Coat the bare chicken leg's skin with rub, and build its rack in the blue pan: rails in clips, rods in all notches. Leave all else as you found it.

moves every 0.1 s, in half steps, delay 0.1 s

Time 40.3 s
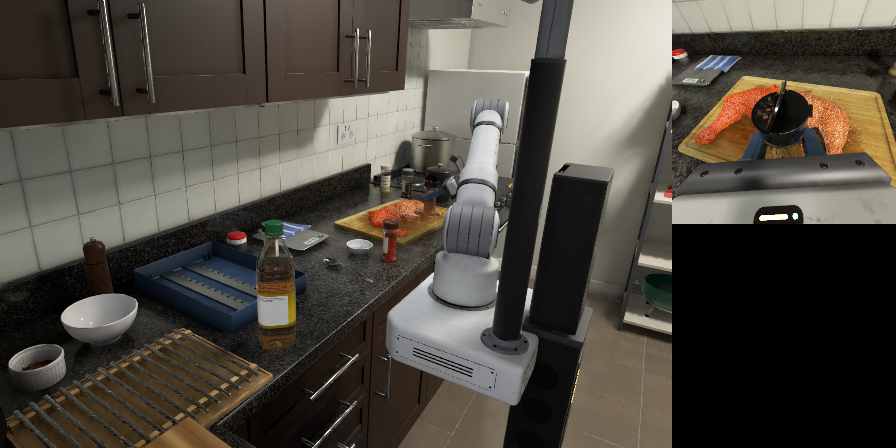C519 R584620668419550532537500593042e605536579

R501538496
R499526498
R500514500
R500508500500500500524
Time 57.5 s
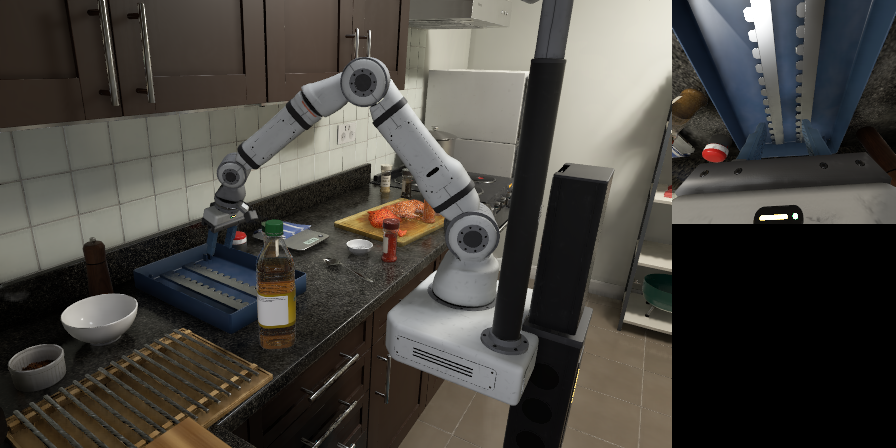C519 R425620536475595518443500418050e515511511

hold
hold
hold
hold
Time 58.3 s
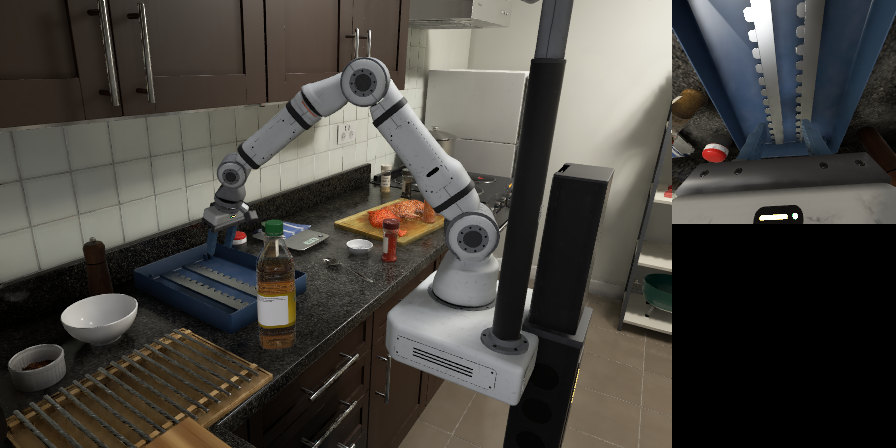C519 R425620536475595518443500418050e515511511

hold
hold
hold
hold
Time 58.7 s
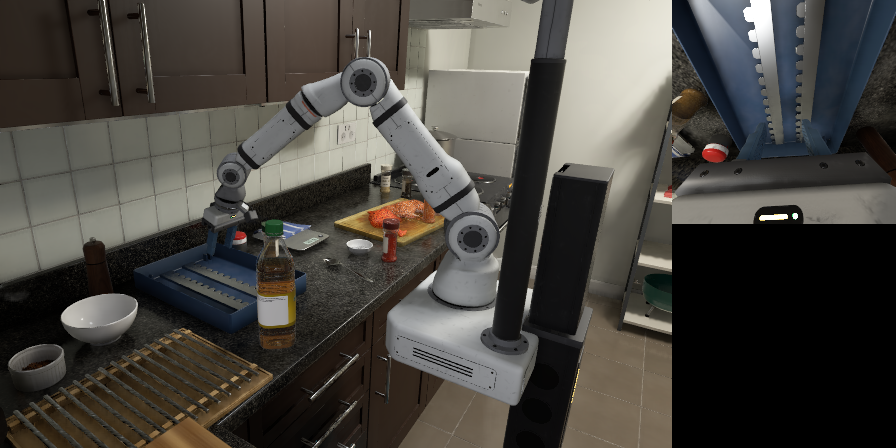C519 R425620536475595518443500418050e515511511

hold
hold
hold
hold
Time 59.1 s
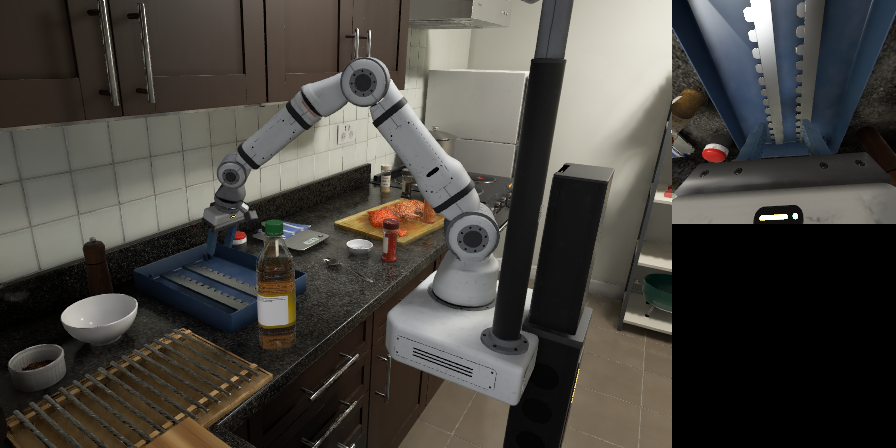C519 R425620536475595518443500418050e515511511

hold
hold
hold
hold
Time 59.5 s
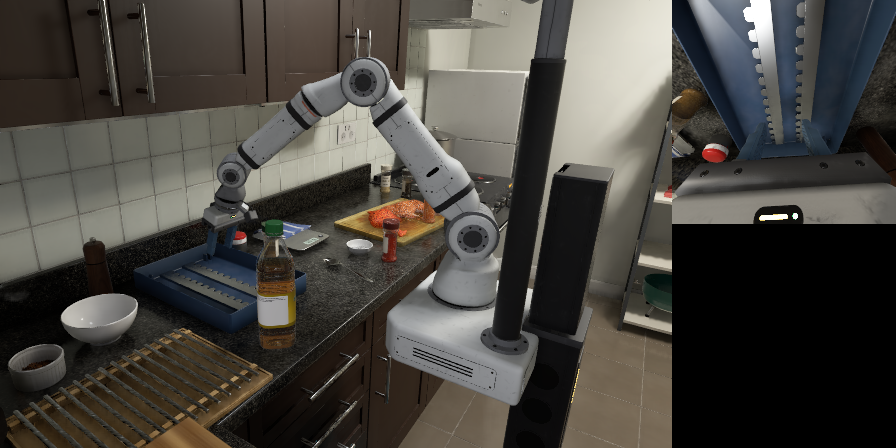C519 R425620536475595518443500418050e515511511

hold
hold
hold
hold
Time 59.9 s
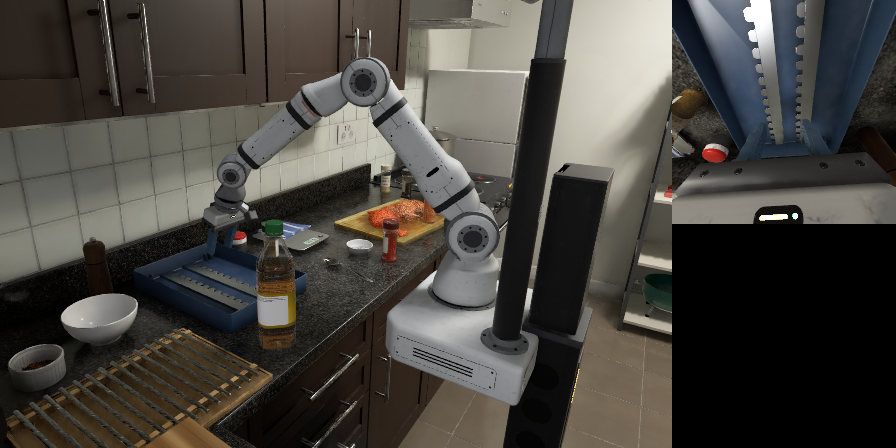C519 R425620536475595518443500418050e515511511

hold
hold
hold
hold
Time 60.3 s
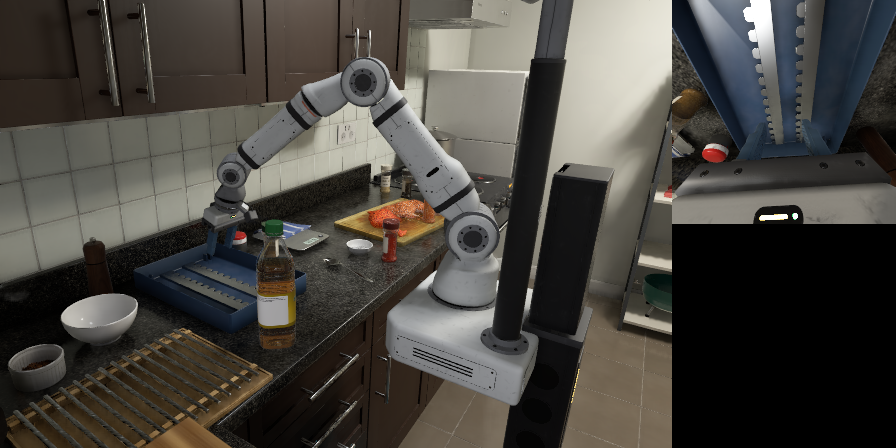C519 R425620536475595518443500418050e515511511

hold
hold
hold
hold
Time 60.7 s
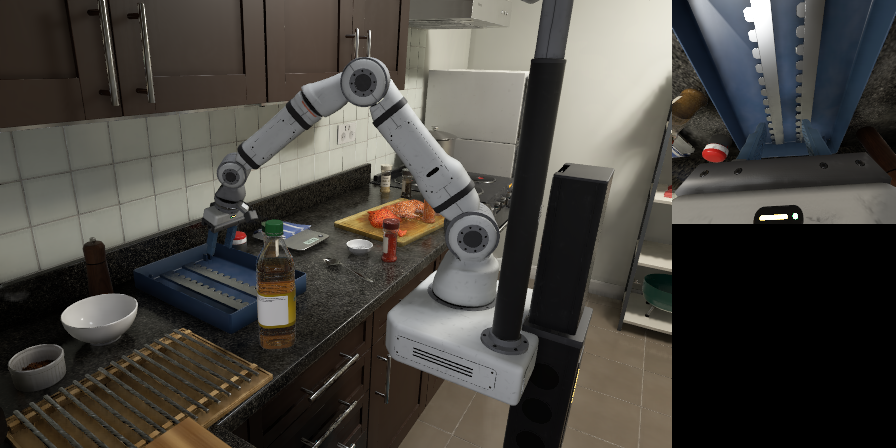C519 R425620536475595518443500418050e515511511

hold
hold
hold
hold
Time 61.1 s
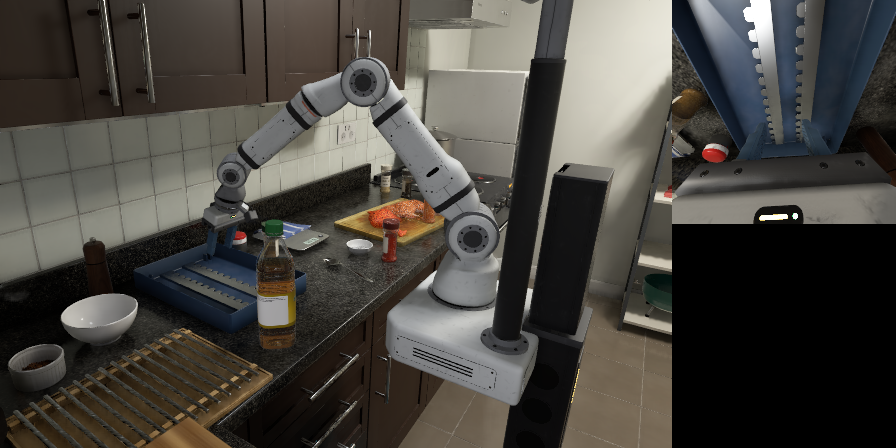C519 R425620536475595518443500418050e515511511

hold
hold
hold
hold
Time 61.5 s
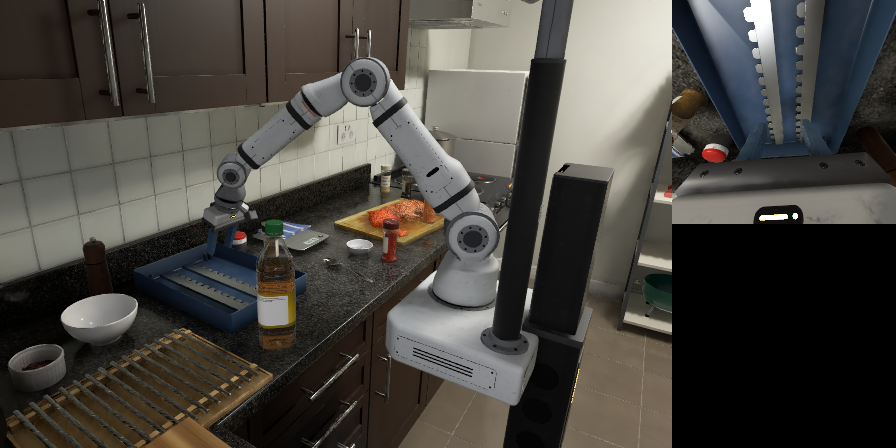C519 R425620536475595518443500418050e515511511

hold
hold
hold
hold
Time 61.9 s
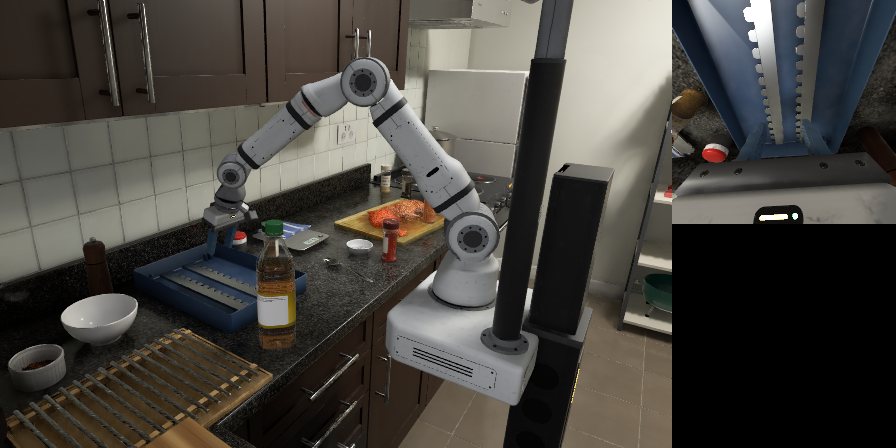C519 R425620536475595518443500418050e515511511

hold
hold
hold
hold
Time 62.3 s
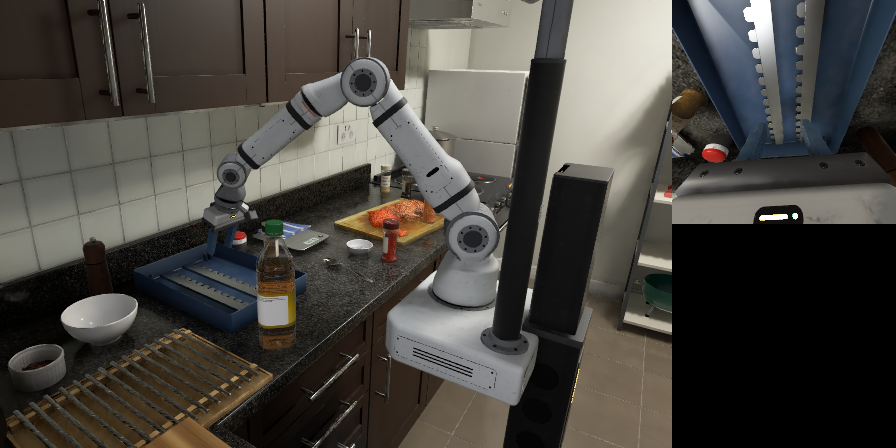C519 R425620536475595518443500418050e515511511

hold
hold
hold
hold
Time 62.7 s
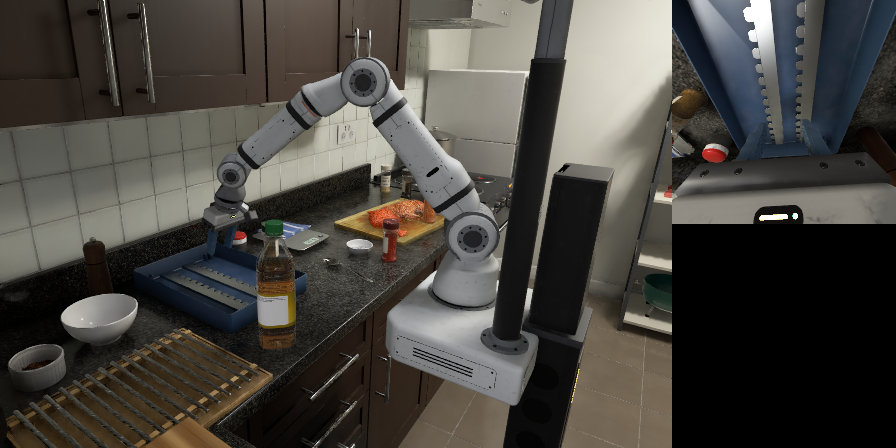C519 R425620536475595518443500418050e515511511

hold
hold
hold
hold
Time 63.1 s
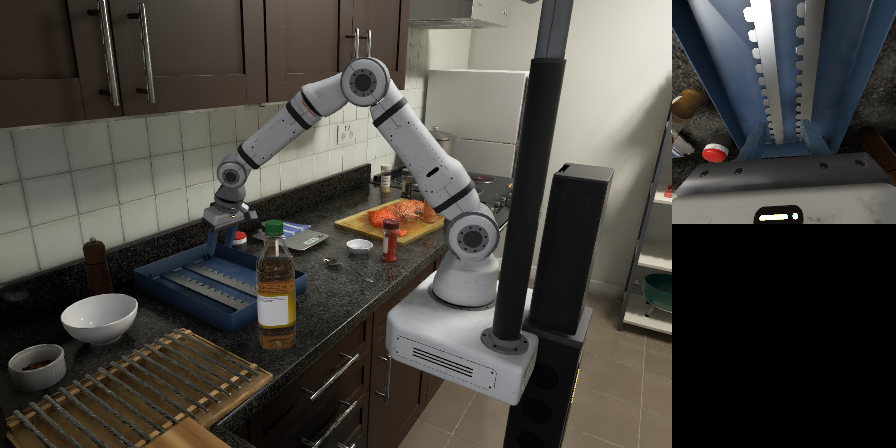C519 R425620536475595518443500418050e515511511

hold
hold
hold
hold
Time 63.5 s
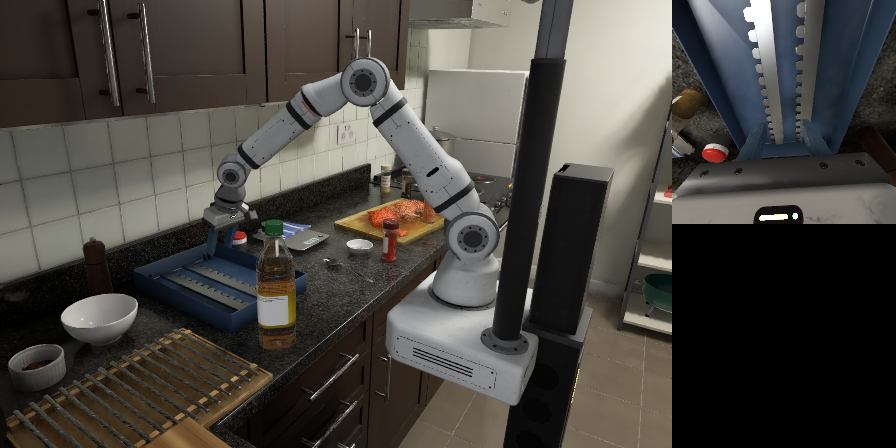C519 R425620536475595518443500418050e515511511

hold
hold
hold
hold
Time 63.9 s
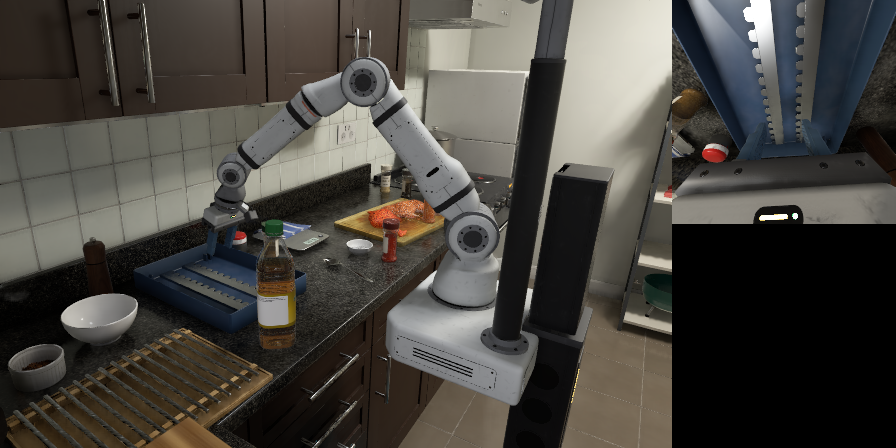C519 R425620536475595518443500418050e515511511

hold
hold
hold
hold
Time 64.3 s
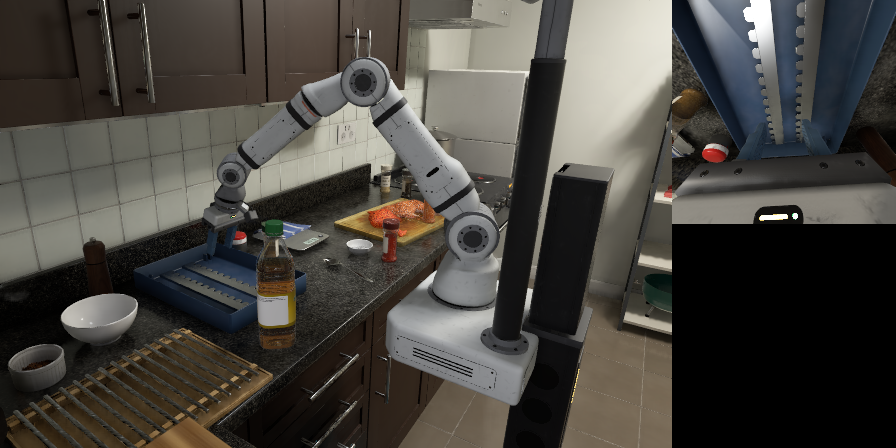C519 R425620536475595518443500418050e515511511

hold
hold
hold
hold
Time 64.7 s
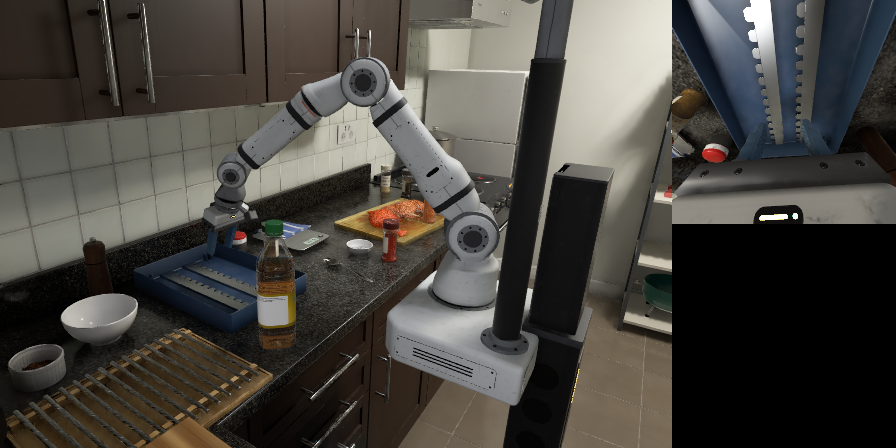C519 R425620536475595518443500418050e515511511

hold
hold
hold
hold
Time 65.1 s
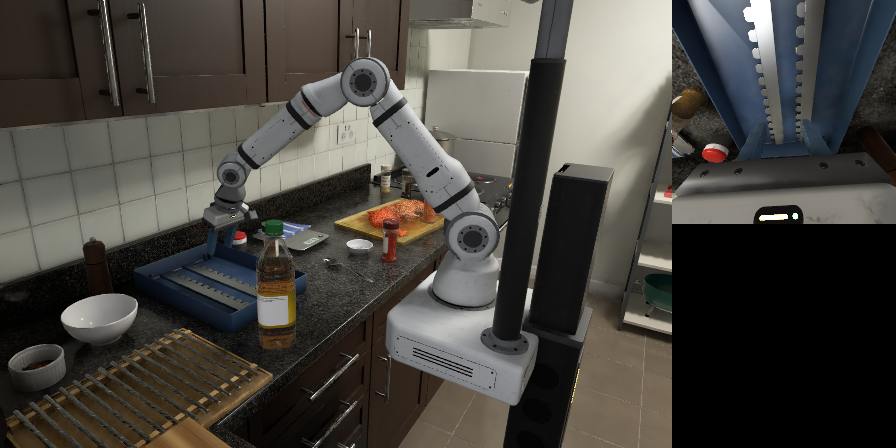C519 R425620536475595518443500418050e515511511

hold
hold
hold
hold
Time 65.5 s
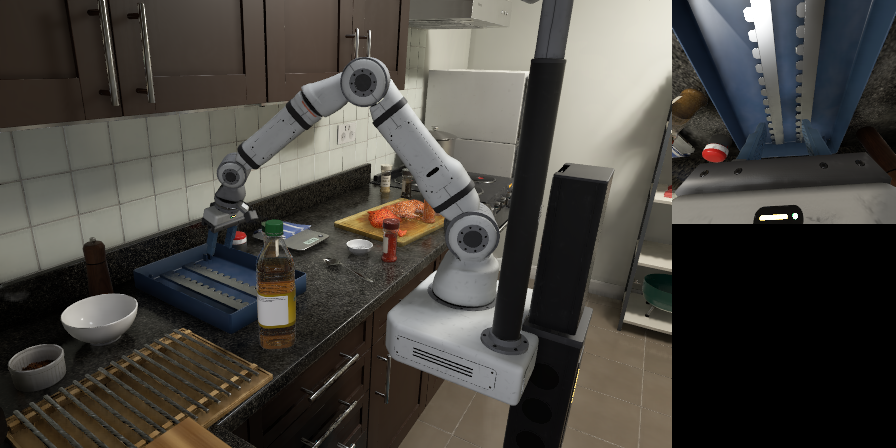C519 R425620536475595518443500418050e515511511

hold
hold
hold
hold
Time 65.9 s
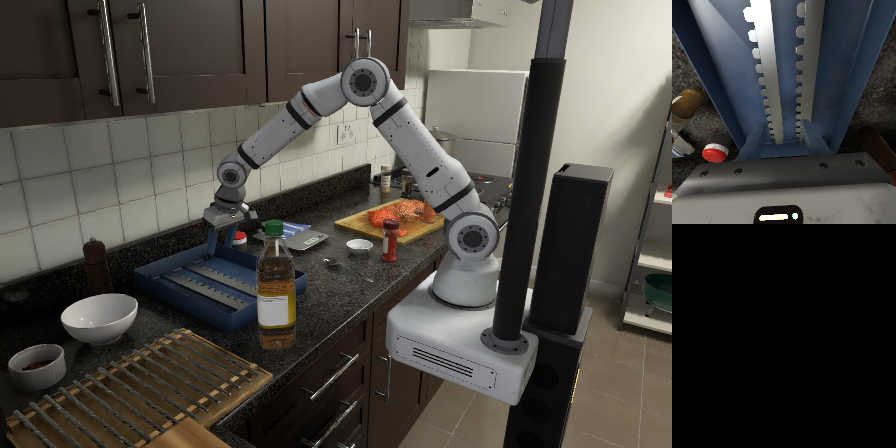C519 R425620536475595518443500418050e515511511

R514542517500502500500
R526584529500504500500
R524604528
R514596517
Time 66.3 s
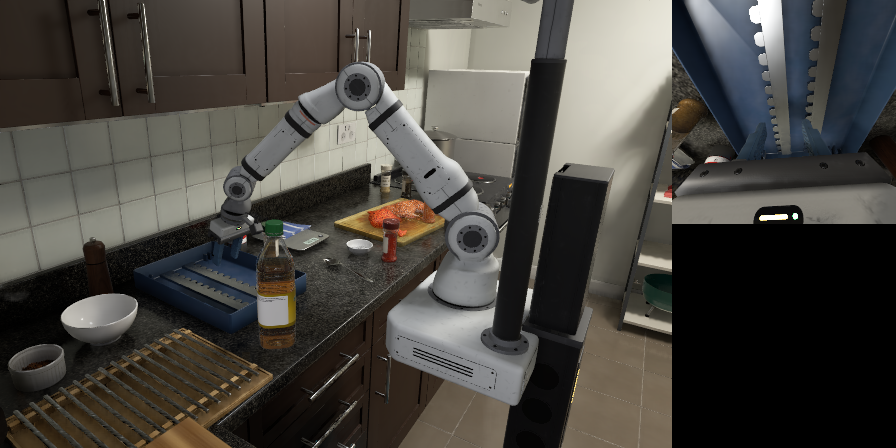C519 R428631540475595518441500419050e512513513

R508572504
R502548499
R500522500
hold
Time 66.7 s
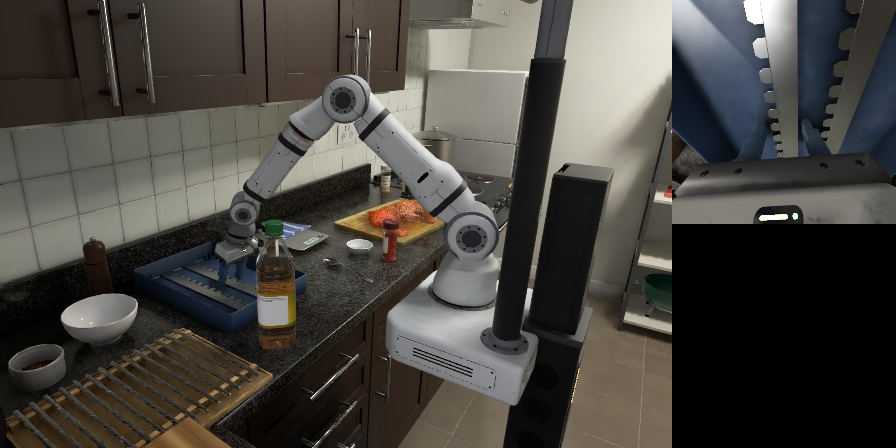C519 R430646541475595518441500419050e506520515

hold
R500498500500500500486
hold
hold
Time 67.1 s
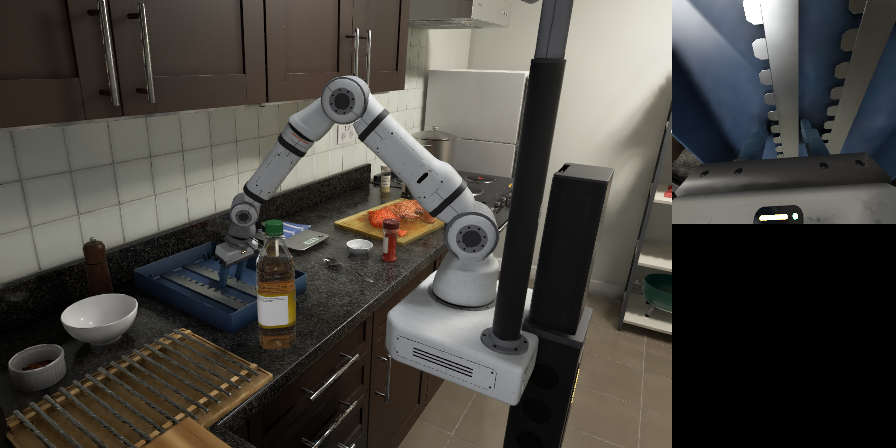C519 R430646541475595518441500419043e505521515

hold
hold
hold
hold
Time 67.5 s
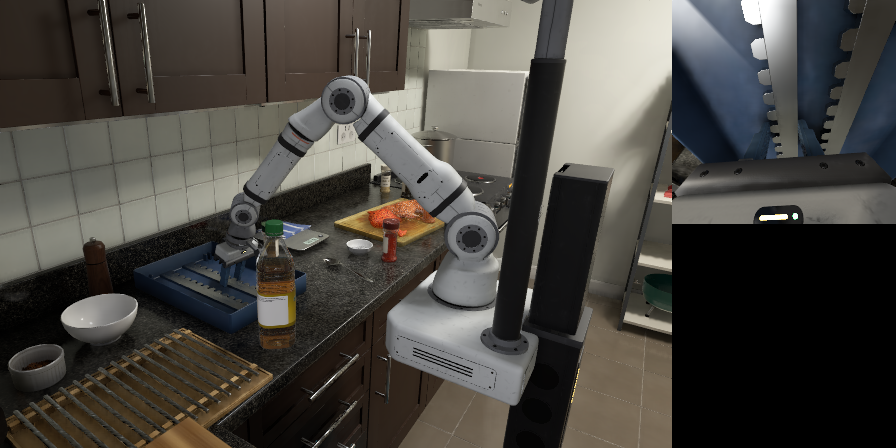C519 R430646541475595518441500419039e505521515

hold
R500474500
R502452499
R501450497
